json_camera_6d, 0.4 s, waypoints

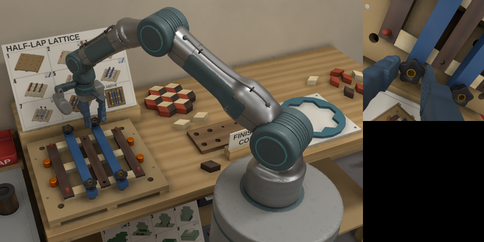R -321 6 1596, -2 80 60, -79 36 -50, 38. Base. Camera 1077, 2 -80 -60
{"arm": {"position": [-0.321, 0.006, 1.596], "rotation": [0.611, 0.484, -0.627, -0.792, 0.357, -0.496], "gripper": 0.038}, "base": [0.000, 0.000, 0.000]}

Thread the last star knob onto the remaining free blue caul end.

{"arm": {"position": [-0.326, 0.002, 1.604], "rotation": [0.133, 0.602, -0.787, -0.991, 0.065, -0.118], "gripper": 0.032}, "base": [0.000, 0.000, 0.000]}
